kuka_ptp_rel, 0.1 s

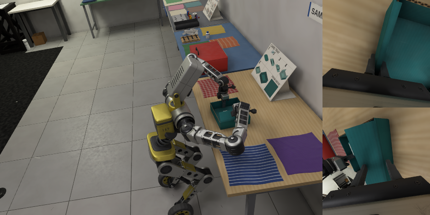R joints 110 58 -99 117 -58 59 59, 395 -102 895, 6 61 -79, -7 -78 -62, 53. L joints 126 30 -126 107 -63 68 56, 417 126 819, 1 0 -100, -10 -100 0, 9. Torso joints 228. Base. Camera -216 -1299 2006, 9 80 -59, 96 -22 -15

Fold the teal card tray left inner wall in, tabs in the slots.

R: PTP_REL {A1 0.40, A2 -1.58, A3 -0.64, A4 -0.26, A5 -1.23, A6 0.47, A7 1.59}
R: GRIP(60.0)
L: GRIP(0.0)
